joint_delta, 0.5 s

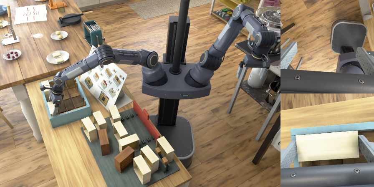R joints 42 49 -47 65 46 38 -30, 321 -788 113, 19 -36 -91, -89 -46 0, 110. L joints 0 -1 0 84 -20 97 -2, 363 329 456, 0 0 -100, 0 -100 0, 110. Torso joints 574. Base. Camera 1408 -217 1314, -72 -1 -70, -4 100 2

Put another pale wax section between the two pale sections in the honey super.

R482486474507505518500500 L500500500499500501499500 B500500500
